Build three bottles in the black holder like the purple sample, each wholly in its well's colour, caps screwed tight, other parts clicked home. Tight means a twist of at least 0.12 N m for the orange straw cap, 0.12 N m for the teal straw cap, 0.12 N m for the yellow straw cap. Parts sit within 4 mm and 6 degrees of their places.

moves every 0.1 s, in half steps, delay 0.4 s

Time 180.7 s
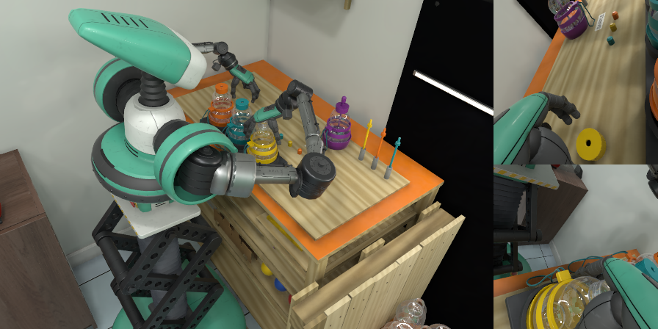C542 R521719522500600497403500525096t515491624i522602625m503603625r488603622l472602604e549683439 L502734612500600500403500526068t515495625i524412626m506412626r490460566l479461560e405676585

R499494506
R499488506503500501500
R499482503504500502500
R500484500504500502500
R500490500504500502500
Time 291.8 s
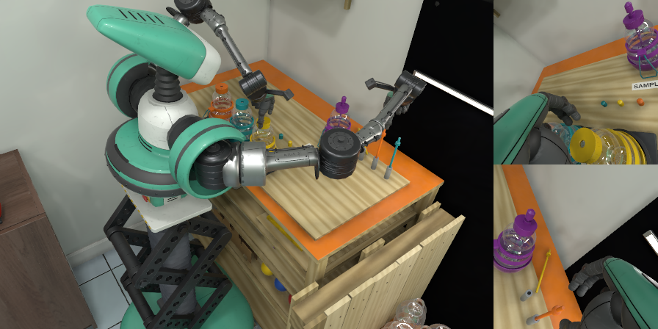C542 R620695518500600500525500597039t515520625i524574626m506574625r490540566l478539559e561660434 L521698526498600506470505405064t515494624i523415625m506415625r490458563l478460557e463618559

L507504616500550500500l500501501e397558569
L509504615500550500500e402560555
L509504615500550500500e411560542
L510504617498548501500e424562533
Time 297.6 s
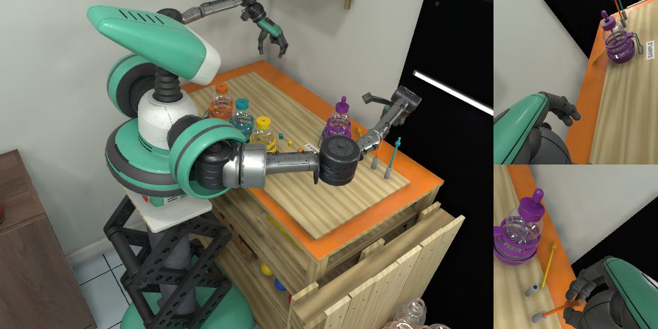C542 R620707518500600500525500597008t516535624i523558625m506558625r490541558l479540553e561664433 L528692627500600500403500525060t515491624i523416625m506416625r490460566l479461560e438650589

R445422525500496500500e496462498 Lt500499500i500501500m500501500r499500500
R419440537500494500500r500502499e496470486 Lt500499500i500501500m500501500
R403456545500492500500m500494497e496478486 Lr500500501
R397474546498492501500e498486497
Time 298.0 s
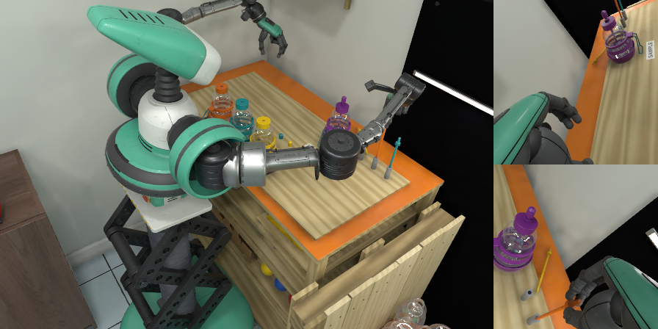C542 R620697519500600500525500597008t516535624i523558625m506558625r490541557l478540552e561659434 L528692627500600500403500525050t515486624i523421625m506421625r490460566l478461559e438650589

R396468549501492502500t500512496i499494498m500493497e498480504
R394472550501492502500e495480508
R393476548500492500500e496484517
R393470548500492500500e493478523
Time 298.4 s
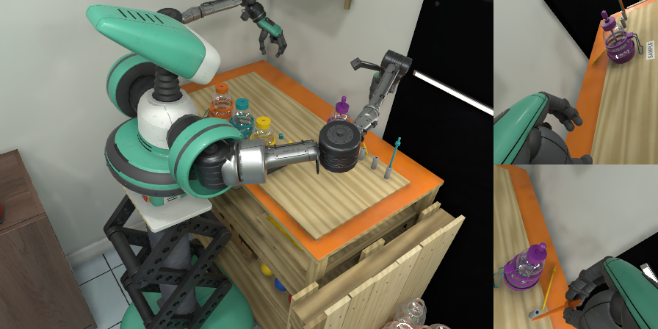C542 R605682525501600500521500598008t516535624i523558625m506558626r490543556l478541551e560653432 L528692627500600500403500525040t515481624i523426625m506425625r490460566l479461559e438651589

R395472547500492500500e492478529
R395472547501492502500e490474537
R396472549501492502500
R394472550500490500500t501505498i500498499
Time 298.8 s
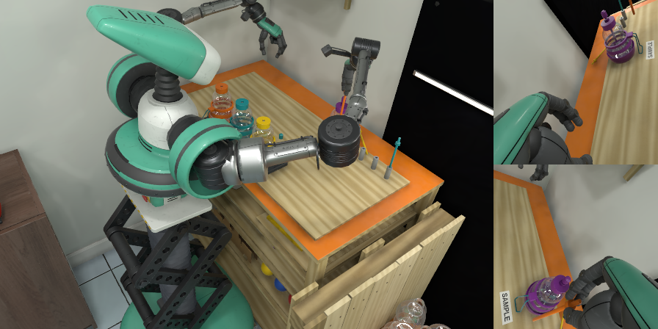C542 R584676536501600500516500599008t516535624i523558625m507558625r490543556l478541551e559649434 L528692627500600500403500525040t515481624i523426625m506426625r490460566l479461559e438650589

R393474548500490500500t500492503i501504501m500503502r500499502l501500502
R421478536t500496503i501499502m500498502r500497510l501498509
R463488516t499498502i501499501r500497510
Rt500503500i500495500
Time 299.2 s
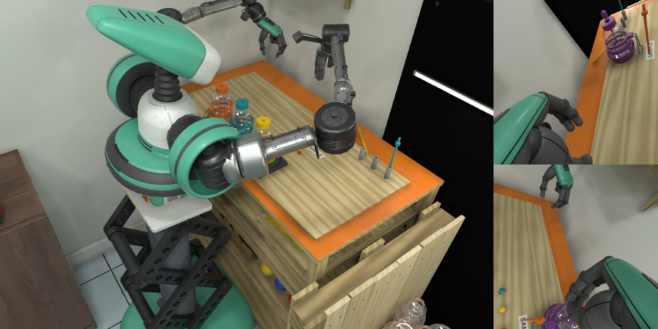C542 R563670546500600500510500599000t515543622i523554624m506552623r490543556l478541551e557644440 L528691627500600500403500525040t515481624i523426625m506426625r490460566l479461559e438650589

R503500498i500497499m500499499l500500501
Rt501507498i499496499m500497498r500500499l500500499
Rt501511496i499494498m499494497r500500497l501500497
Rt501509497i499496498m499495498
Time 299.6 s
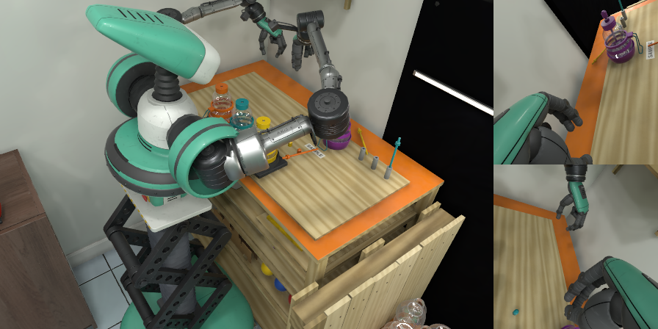C542 R547666553501600500506500600000t515539624i524554626m506552625r490540564l479539558e554641448 L528692627500600500403500525040t515481624i523426625m506426625r490460566l479461559e438650589

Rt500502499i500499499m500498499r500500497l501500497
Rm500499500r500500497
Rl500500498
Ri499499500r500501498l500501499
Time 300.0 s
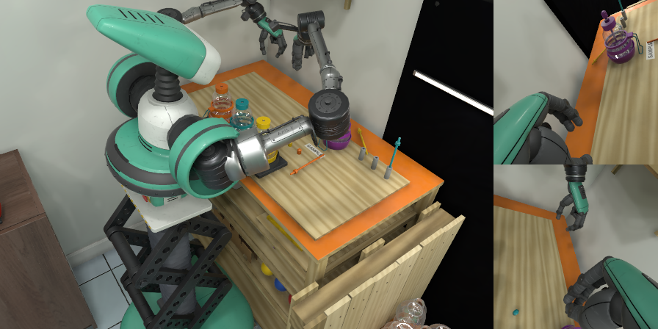C542 R548666553500600501506499600000t515542624i524551625m506550625r490540565l479539558e555641448 L529692627500600500403500525040t515481624i523426625m506426625r490460566l479461559e438650589

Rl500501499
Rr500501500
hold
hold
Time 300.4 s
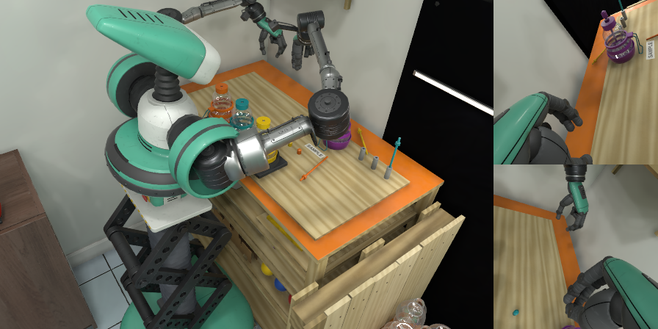C542 R548666553500600501506499600000t515542624i524551625m506550625r490540561l479539556e555641448 L528692627500600500403500525040t515481624i523426625m506426625r490460566l479461559e438650589

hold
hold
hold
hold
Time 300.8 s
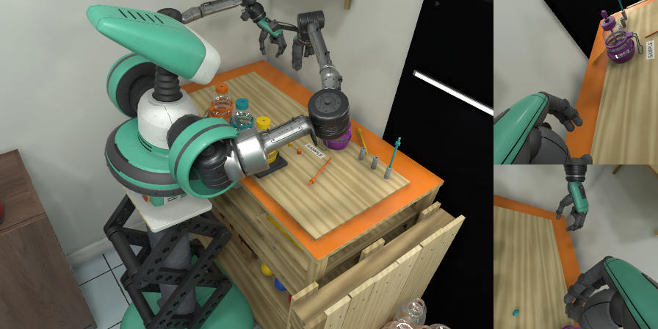C542 R548666553500600500506499600000t515541624i523551625m506550625r490541560l479540554e555641448 L528692627500600500403500525040t515481624i523426625m506426625r490460566l479461559e438650589

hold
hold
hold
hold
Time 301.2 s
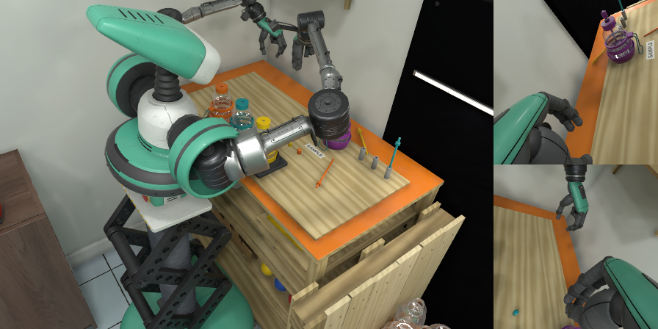C542 R548666553500600501506499600000t515541624i523551625m506550625r490541560l479540554e555641448 L528692627500600500403500525040t515481624i523426625m506426625r490460566l479461559e438650589

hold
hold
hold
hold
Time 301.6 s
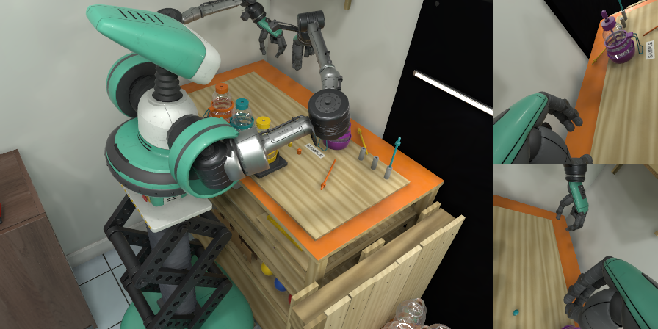C542 R548666553500600501506499600000t515541624i523551625m506550625r490541560l479540554e555641448 L528692627500600500403500525040t515481624i523426625m506426625r490460566l479461559e438650589

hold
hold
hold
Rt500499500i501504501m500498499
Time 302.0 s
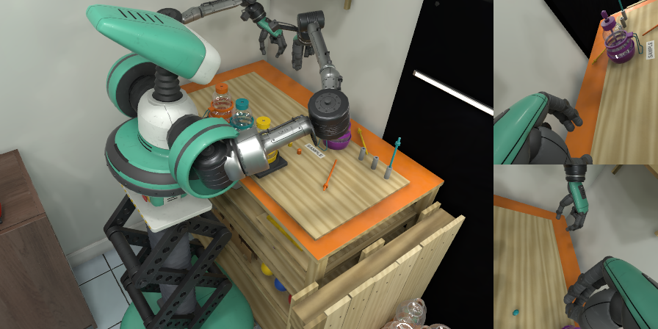C542 R548666553500600501506499600000t515541624i523551625m506550625r490541560l479540554e555641448 L528692627500600500403500525040t515481624i523426625m506426625r490460566l479461559e438650589

Rt500485503i502518504m499491487r500500501l500500501
Rt499470504i499537503m499487469r500500502
Rt498458500i493539499m500494458r500500504l500500502
Rt500463497i493531496m501502468r500499505
Rt501476495i495519495r500499503l500500502
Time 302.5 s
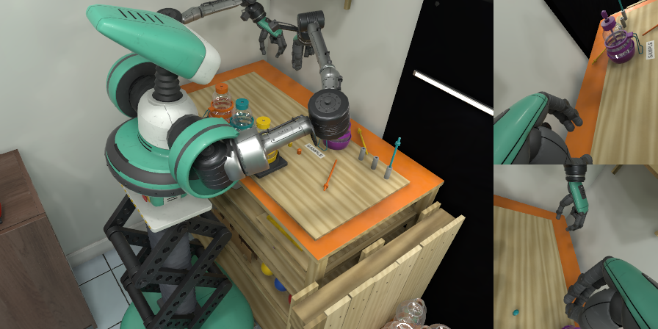C542 R548666553500600501506499600000t515541624i524552625m506550625r490541560l479540554e555641448 L528692627500600500403500525040t515481624i523426625m506426625r490460566l479461559e438650589

Ri496510497
Rm500502497l500500502
Rl501499502
Rt500499500
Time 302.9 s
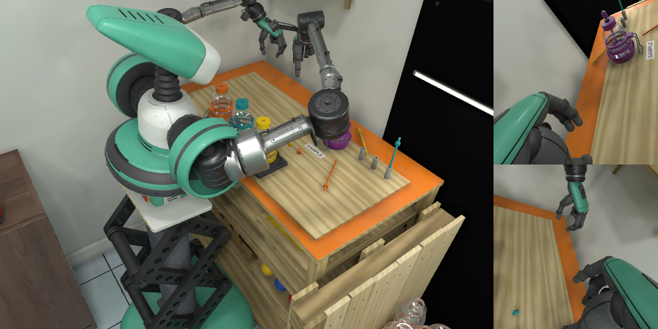C542 R548666553500600501506499600053t514499626i519596627m505540581r490540565l478540556e555641448 L528692627500600500403500525040t515481624i523426625m506426625r490460566l479461559e438650589

Rl500499501
hold
hold
R504514483500492496500t500508501i500496501
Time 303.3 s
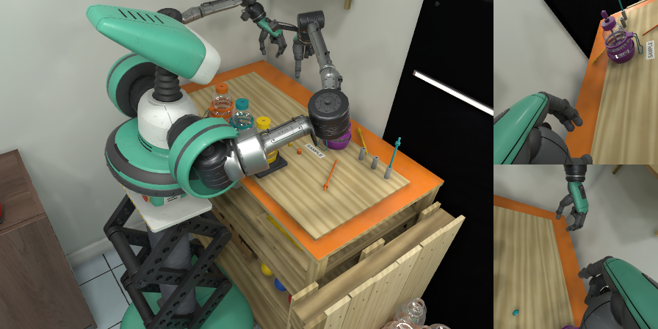C542 R548666553500600501506499600070t515489623i515605624m506543575r490540566l479540559e555641448 L528692627500600500403500525040t515481624i523426625m506426625r490460566l479461559e438650589

R510532468500482488500t500511501i500491501
R520552445502470480500t500512501i500488501
R525564430503462475500t500513500i500490500
R527572422505458473500t500512500i500490500
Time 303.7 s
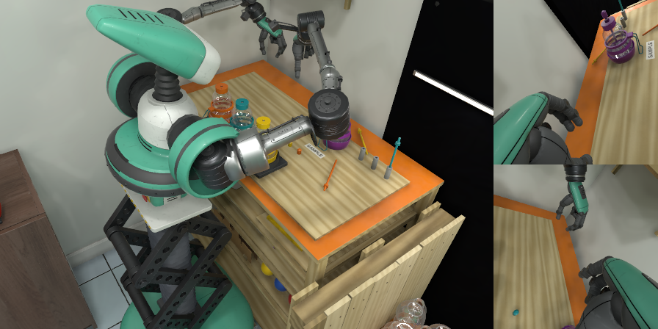C542 R548666553500600501506499600071t515488623i515605624m506543574r490540566l478539560e555641448 L528692627500600500403500525040t515481624i523426625m506426625r490460566l479461559e438650589

R527574422505458473500t500512500i500489500e513544412
R528574424507458474500t500512500i500490500e505544407
R528574424508458476500t500511500i500490500e498546402
R528576421511458476500t500501500i500498500e489550400
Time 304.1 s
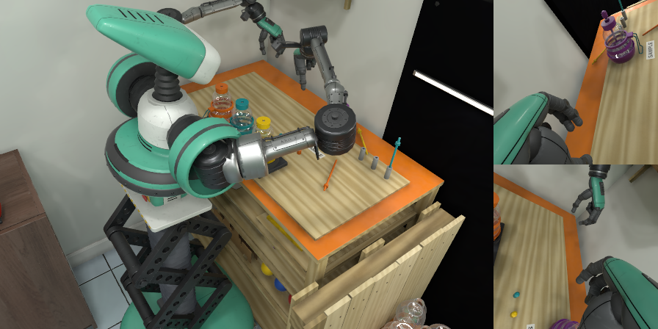C542 R550674545510599502491499600052t515500624i515593626m506543574r490540566l478539560e558648437 L528692627500600500403500525040t515481624i523426625m506426625r490460566l479461559e438650589

R528574421513458475500t500505499i500493499m500500498r500501499l501500499e480548401
R528576421514458477500t500501500i500495500m500501500r500501500l501500500e472544402
R531574421515458479500t500499500i500499500e464536405
R530576420518458479500t500504499i500495499m501500500l500500499
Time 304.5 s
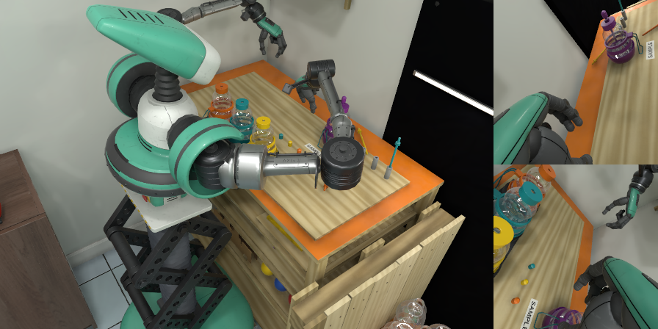C542 R557689530527596512462499592030t515516625i515580626m506543574r490540566l478539560e560657418 L528692627500600500403500525040t515481624i523426625m506426625r490460566l479461559e438650589

R530578420519456481500t500501500i500499500m500500501l499500500
R533578420520456483500t500503500i500496500m500499500
R533576425521458484500t500507499i500492499m500500498r500500498l500500499
R530572434520462487500t500500501i500501500m500501500r499500500l501500500
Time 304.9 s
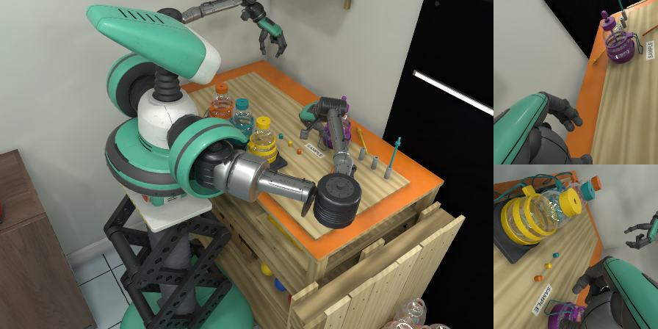C542 R563706513536587532434500575024t515520624i515573626m506544574r490540566l479539560e555666398 L528691627500600500403500525040t515481624i523426625m506426625r490460566l479461559e438650589

R524564445517468489500m500500501r500500501
R516550466512480493500t500496501
R508536483
R501518494
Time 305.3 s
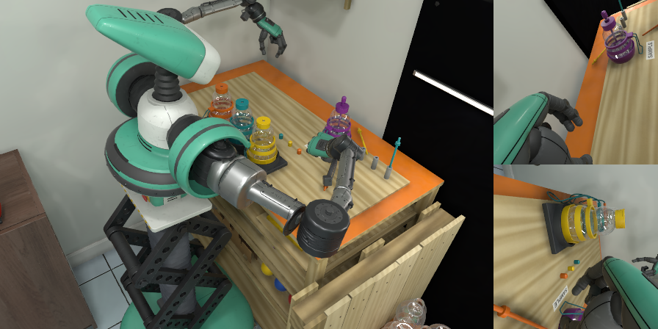C542 R569721497533577554415499552017t515524624i515568625m506543573r490541565l478539559e546671384 L528691627500600500403500525040t515481624i523426625m506426625r490460566l479461559e438650589

R499506498
hold
hold
hold
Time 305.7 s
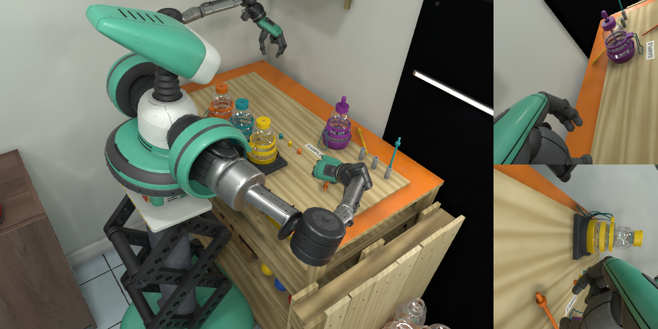C542 R572732490527570566408500539021t515521625i515572625m506543574r490541566l479539559e544673382 L528691627500600500403500525040t515481624i523426625m506426625r490460566l479461559e438650589

R503512505
R504526510
R505536511
R504536510
R504534507
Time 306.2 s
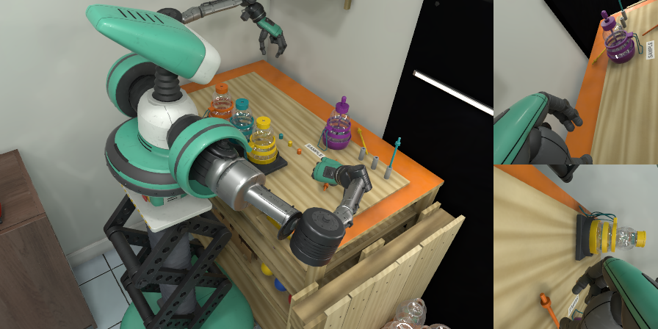C542 R572733490528570565408500539021t515521625i515572625m506543574r490541566l479539559e544673382 L528691627500600500403500525040t515481624i523426625m506426625r490460566l479461559e438650589

R501530502
R500522500e505504508
R500514500e506496506
R501506502e503500505
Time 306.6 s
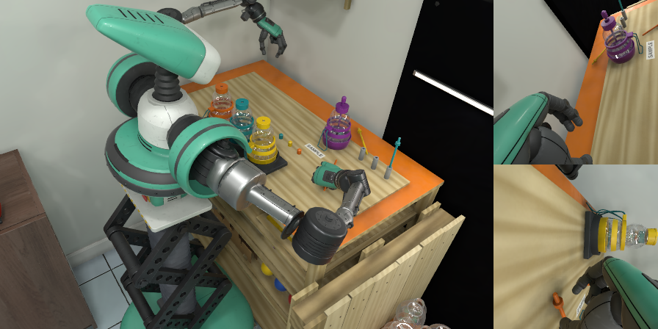C542 R573739491527570565408500539021t515521625i515572625m506543574r490541566l479539559e546676385 L528692627500600500403500525040t515481624i523426625m506426625r490460566l479461559e438650589

R500502500498500501500e501502502
hold
hold
hold
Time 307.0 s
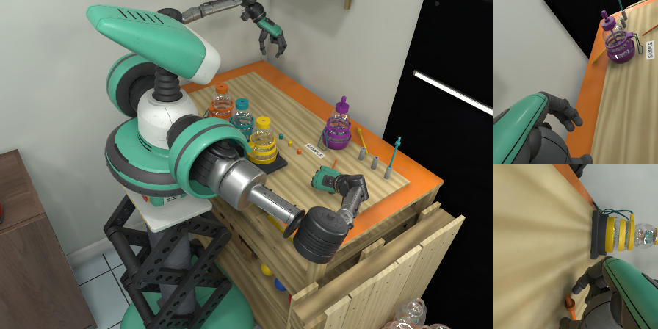C542 R574744492527570565408500539021t515521625i515572625m506543574r490541566l479539559e547677387 L528692627500600500403500525040t515481624i523426625m506426625r490460566l479461559e438650589

Rt500507500i500495500
hold
Rt500507500i500495500
Rt500506500i500495500
R500500500t500505500i500495500
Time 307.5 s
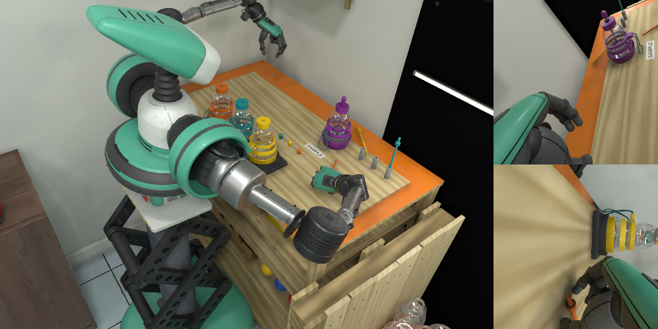C542 R573744492527571565408500539021t515521625i515572625m506543574r490541566l479539559e547677387 L528691627500600500403500525040t515481624i523426625m506426625r490460566l479461559e438650589

Rt500506500i500495500
Rt500506500i500495500
Rt500506500i500494500
Rt500503499i500497499
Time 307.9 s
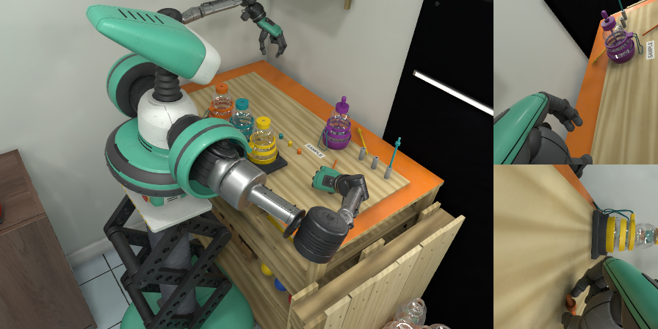C542 R573744492527571565408500539010t515529625i516566626m506543574r490541566l479539559e547677387 L528691627500600500403500525040t515481624i523426625m506426625r490460566l479461559e438650589

Rt501508497i501492497m500500498r500500499l500500499
Rt502513495i502488495m500500497r500500497l500500497
Ri502489497m500500497
Rt501508497i501494498m500500497r499500497l501501497
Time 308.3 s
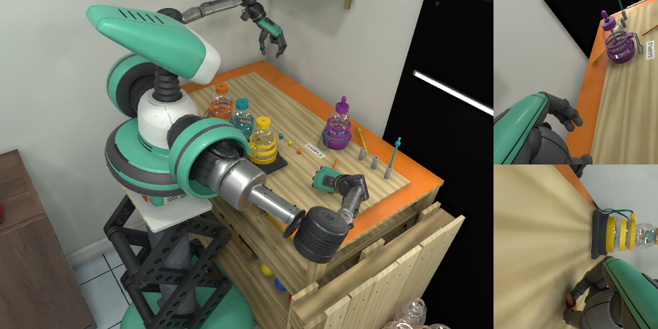C542 R574744492527571565408500539003t515534625i515562626m506543574r490541566l479539559e547677387 L528691627500600500403500525040t515481624i523426625m506426625r490460566l479461559e438650589

Rt501506498i501495498m500500497r499500497
Rm500500497r500500497l500501498
Rm500500497r500501497l500501498
Rm500500497
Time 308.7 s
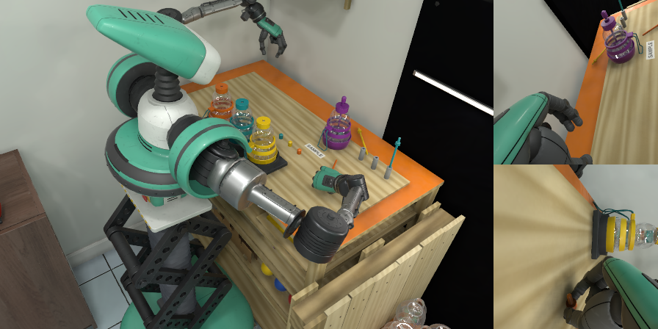C542 R574744492527571565408500539002t515535624i516561626m506543571r491541563l479539557e547677387 L528692627500600500403500525040t515481624i523426625m506426625r490460566l479461559e438650589

R500498500
R500490500
R500478500
R500466500
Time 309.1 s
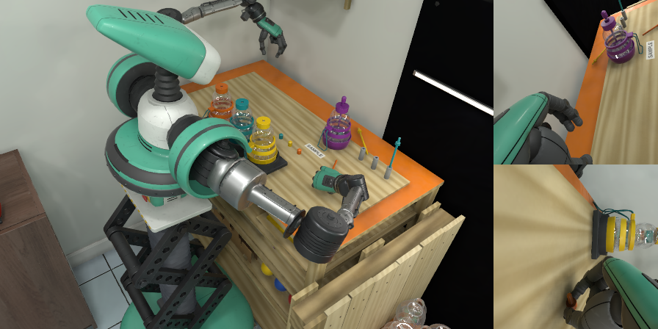C542 R574744492527571565408500539002t515535624i516562625m507544567r490541560l479541554e547677387 L528692627500600500403500525040t515481624i523426625m506426625r490460566l479461559e438650589

R498456501498500501500
R498448504492504503500
R496446509483508506500
R495450515476510510500
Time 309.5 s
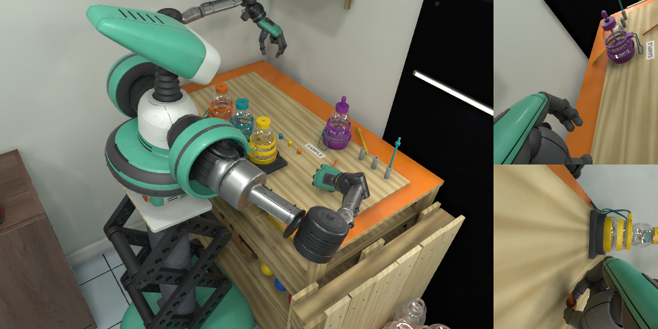C542 R574742492527571565408500539002t515535624i516562625m507544566r490541559l479541553e547676386 L528692627500600500403500525040t515481624i523426625m506426625r490460566l479461559e438650589

R496456519474512514500
R496458519472514515500
R497458518470514516500
R496458519470514516500
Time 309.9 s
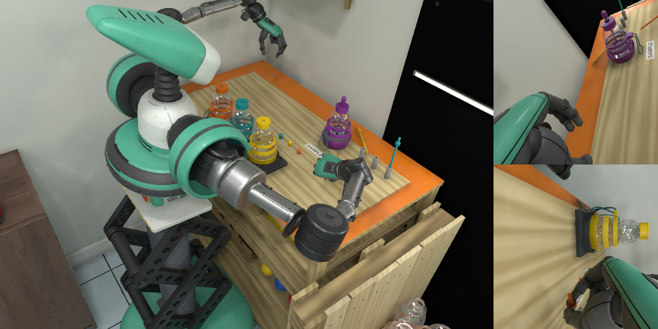C542 R573733492527575560409500541002t515535624i516562625m507544566r490541559l479541553e546673386 L528691627500600500403500525040t515481624i523426625m506426625r490460566l479461559e438650589

R496460519471514518500e525480543
R496460519471514518500
R498460520471514518500
R498460520472514520500
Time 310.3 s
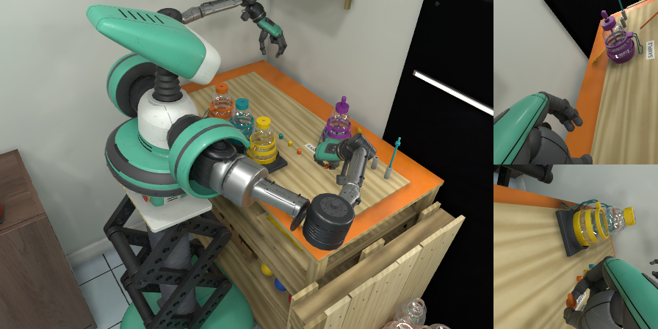C542 R572724496523589539413500550002t515535624i516562625m507544566r490541559l479541553e551672391 L528692627500600500403500525040t515481624i523426625m506426625r490460566l479461559e438650589

R498460520475514520500
R497460518475514520500
R497462518475514520500
R497462518473512521500
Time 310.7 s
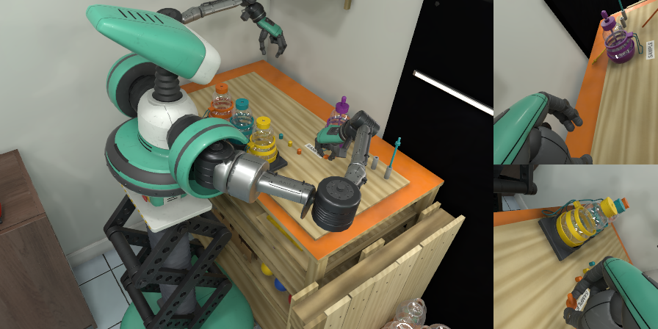C542 R572716499514597518419500559002t515535624i516562625m507544566r490541559l479541553e556668401 L528691627500600500403500525040t515481624i523426625m506426625r490460566l479461559e438650589

R497462518476512522500
R497462518476514522500
R500464519477514524500
R499464517477514524500
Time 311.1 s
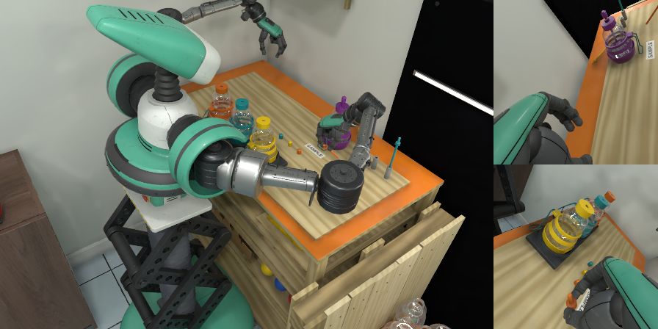C542 R571708502500600500425500566002t515535624i516562625m507544566r490541559l479541553e559665411 L528691627500600500403500525040t515481624i523426625m506426625r490460566l479461559e438650589

R499464517477514524500e501482551
R499464517478514525500
R499464517478512525500
R499464517481512526500
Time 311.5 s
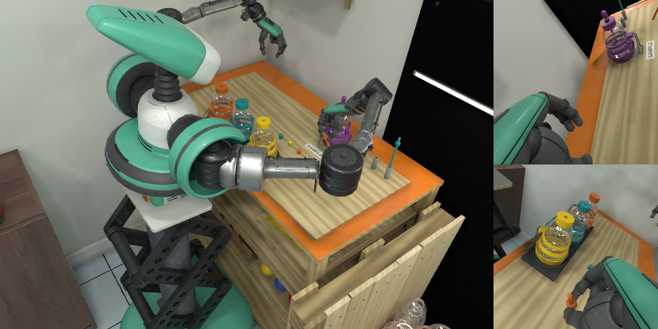C542 R570701505483597484432500573002t515535624i516562625m507544566r490541559l479541553e561662423 L528691627500600500403500525040t515481624i523426625m506426625r490460566l479461559e438650589

R499464517481514526500t500505499m500501500
R500466514481514526500
R500466514481512526500
R500474512485510521500
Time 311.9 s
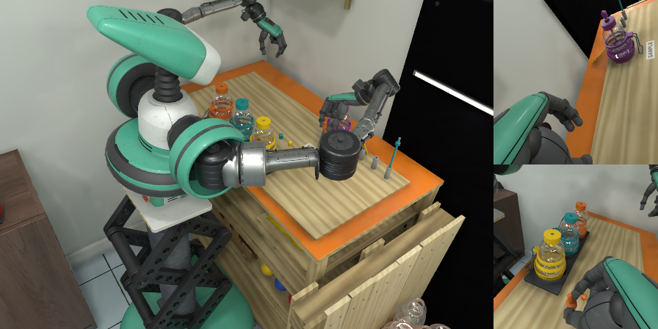C542 R569693508464589472439500579002t515535624i516562625m507544566r490541559l479541553e561660433 L528692627500600500403500525040t515481624i523426625m506426625r490460566l479461559e438650589

R498482508491508515500
R498490504495504508500
R500496500
hold
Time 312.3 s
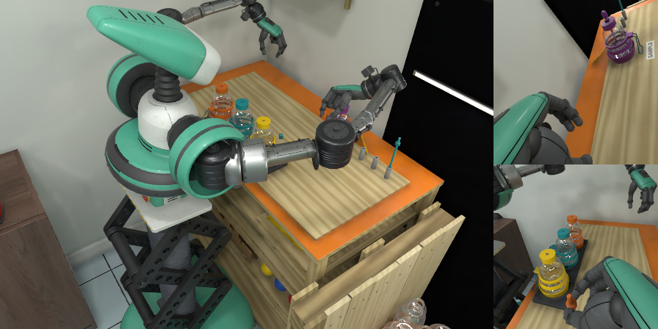C542 R568685511446577466447500585003t515535625i516561625m507544566r490541559l479541553e559659443 L528691627500600500403500525040t515481624i523426625m506426625r490460566l479461559e438650589

hold
hold
R492494510500502500500
R484488520501506502500
R473480531501510502500e500488496
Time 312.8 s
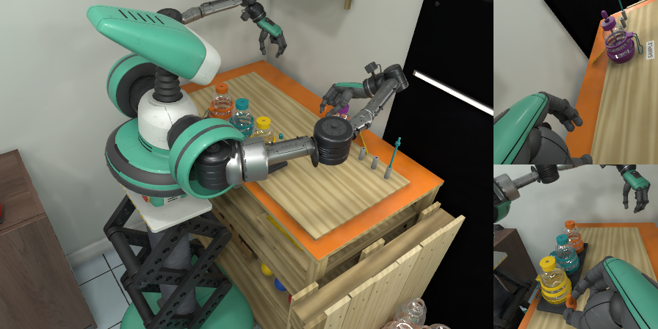C542 R568684512441573465449500586003t515535625i516561625m507544566r490541559l479541553e559660446 L528691627500600500403500525040t515481624i523426625m506426625r490460566l479461559e438650589

R465476538500514500500
R458470550500516500500
R452468556500520500500t501507498i501494499
R450464562500520500500t501506498
R450464562500520500500t501507498e497498507
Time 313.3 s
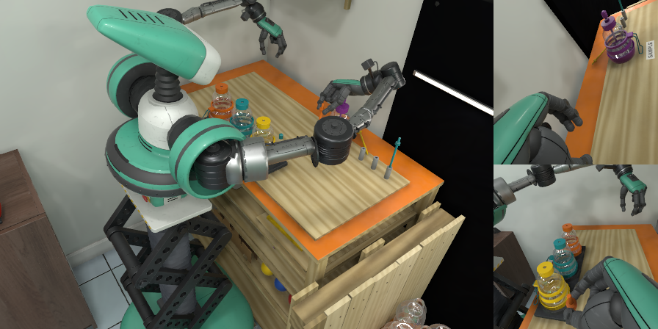C542 R565682516439573468452499588003t515535625i516561625m507544566r490541559l479541553e559659446 L528692627500600500403500525040t515481624i523426625m506426625r490460566l479461559e438650589

R448466561500520500500t500505498r500501499e497506511
R448466561501522502500t501506498i501493498e497504511
R448464561501522502500i500493498
R448464561500520500500i500492498
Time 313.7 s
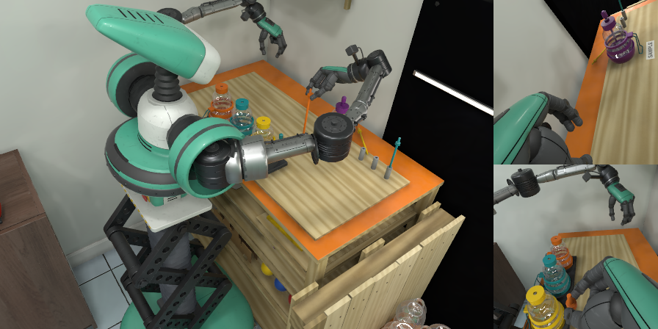C542 R556675527436573475464500593003t515535624i516562625m507544566r490541559l479541553e558656446 L528692627500600500403500525040t515481624i523426625m506426625r490460566l479461559e438650589

R445466558500520500500t501508498i501491497m500500499r500500499l500500499
R442468558500520500500t501507498i501493498m500500498
R437472554500518500500m500500499e490476511
R435476550500518500500t501506499i501495499
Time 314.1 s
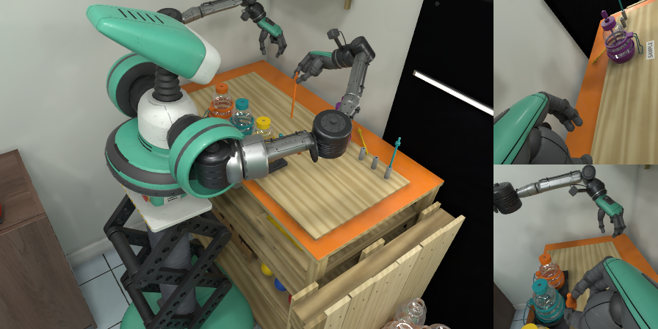C542 R546669540433572484477500597003t515535624i516561625m507544566r490542558l479541553e558656449 L528691627500600500403500525040t515481624i523426625m506426625r490460566l479461559e438650589

R431478548501518502500t501507498i501494498m500500501
R431476548501518502500t501508498i501492498
R431476548500518500500t501506498i501494498
R432476550500518500500e479464523
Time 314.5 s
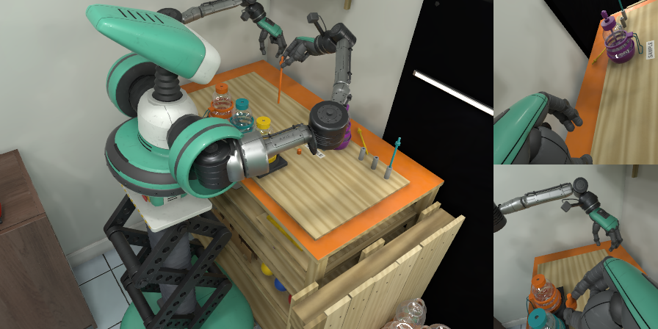C542 R536663551432573492489500599003t515535624i516561625m507544565r490542558l478541553e556652453 L528692627500600500403500525040t515481624i523426625m506426625r490460566l479461559e438650589

R429478549502518499500r500500501
R428480547502518499500l500500501
R423484539500516500500t500506499
R419490529497516499500
